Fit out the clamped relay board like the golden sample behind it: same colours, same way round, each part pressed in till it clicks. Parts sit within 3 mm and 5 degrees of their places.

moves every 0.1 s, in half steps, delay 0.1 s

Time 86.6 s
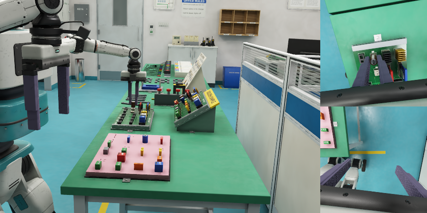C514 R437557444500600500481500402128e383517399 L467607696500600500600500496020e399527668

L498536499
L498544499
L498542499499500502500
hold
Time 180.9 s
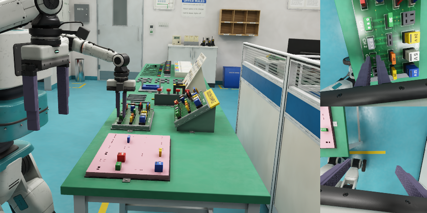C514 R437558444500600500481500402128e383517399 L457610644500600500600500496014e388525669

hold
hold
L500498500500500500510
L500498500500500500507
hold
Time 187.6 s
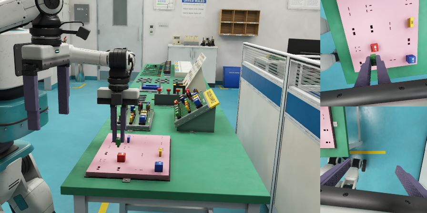C514 R437557444500600500481500402128e383517399 L468595525501600499600499496014e464538603

L486500635
L485502637
L483502636
L484502634e425490620
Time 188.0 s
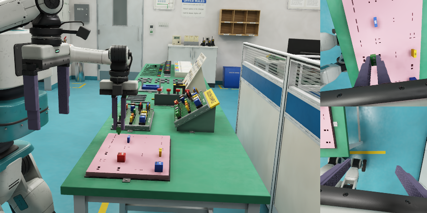C514 R437557444500600500481500402128e383517399 L465594550500600499600499496014e457539625

L486502635e411482617
L485502637
L486502635
L486498635
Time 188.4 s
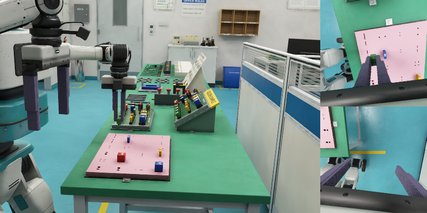C514 R437558444500600500481500402128e383518399 L462595580500600499600500496014e437536651

L486500635
L487500634
L487506629
L487510620
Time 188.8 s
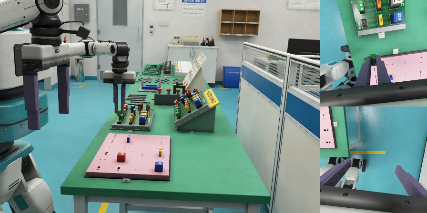C514 R437557444500600500481500402128e383517399 L458595612500600499600500496014e403530668

L490522596
L493532568
L497536537
L499534513
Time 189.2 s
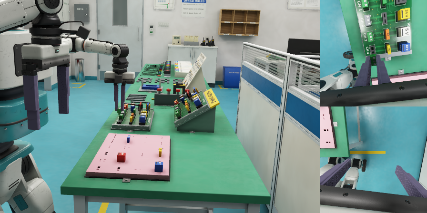C514 R437557444500600500481500402128e383517399 L456600631500600499600500496014e392526669

L501530503
L500522500
L500512500
L500506500
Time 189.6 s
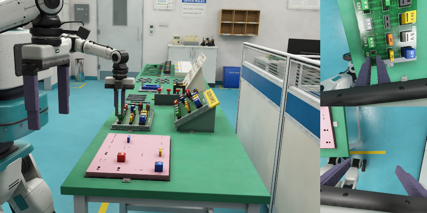C514 R437557444500600500481500402128e383517399 L456606632500600500600500496014e392526669

hold
hold
hold
L500502500
L500506500
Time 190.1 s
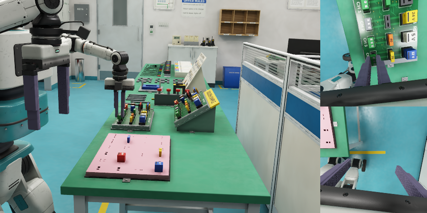C514 R437557444500600500481500402128e383517399 L456606632500600500600500496014e392526669

L500510500
L500514500
L500520500
L500526500
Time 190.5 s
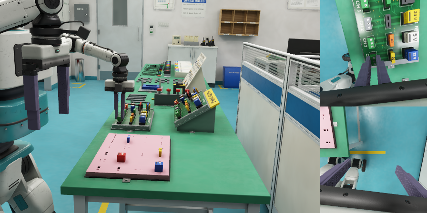C514 R437557444500600500481500402128e383517399 L456610632500600500600500496014e393526669

L500526500
L500532500
L500534500
hold
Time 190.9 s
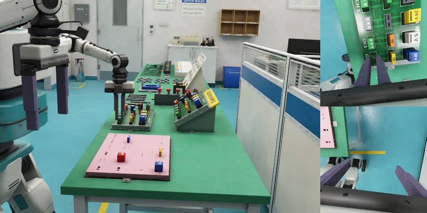C514 R437558444500600500481500402128e383517399 L456610632500600500600500496014e393526669

hold
L500516500
L500502500
L500498500
hold
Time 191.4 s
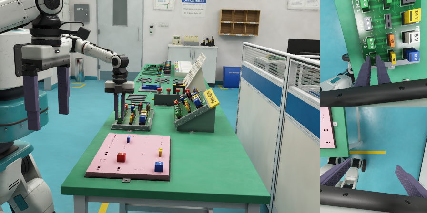C514 R437558444500600500481500402128e383518399 L456610632500600500600500496014e393526669

hold
hold
L500498500500500500510
L500498500500500500507
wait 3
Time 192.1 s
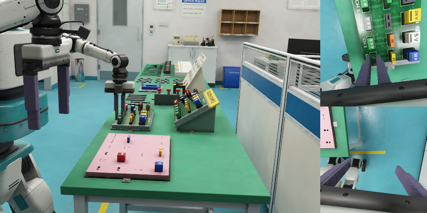C514 R437557444500600500481500402128e383517399 L456610632500600500600500496018e393526669

hold
L500498500
L500490500
L499478497
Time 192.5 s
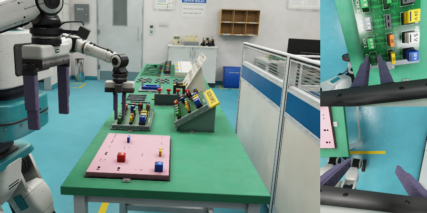C514 R437557444500600500481500402128e383517399 L456609632500600500600500496021e393526669

L501464494
L505456487
L513458466
L521466440500500500520
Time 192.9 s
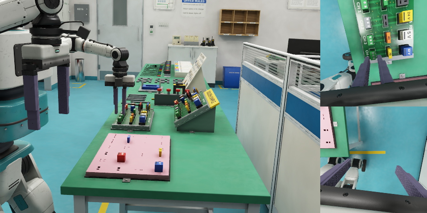C514 R437557444500600500481500402128e383517399 L458600628500600500600500496021e395527669

L532482414
L538494395
L543500384e622530462
L544500382e620520450
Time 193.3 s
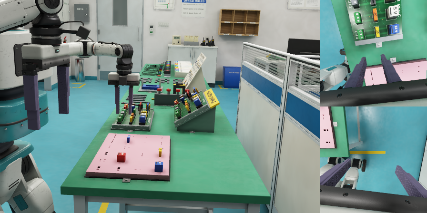C514 R437557444500600500481500402128e383517399 L465597607500600500600500496041e416533664

L544500382
L542500381
L542500381
L544500382
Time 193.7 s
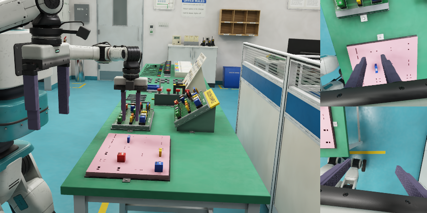C514 R437557444500600500481500402128e383517399 L475597581500600500600500496041e441537647

L542500381
L542500381
L542500381
L544500382e550496390
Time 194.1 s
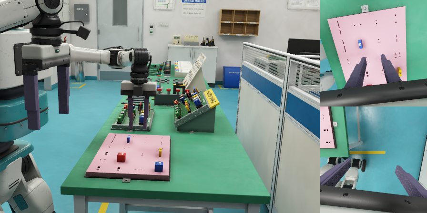C514 R437557444500600500481500402128e383517399 L484597555499600501600501496041e457540624

L544500382e541492387
L545500380e531492379
L545502380e520490379
L543502384
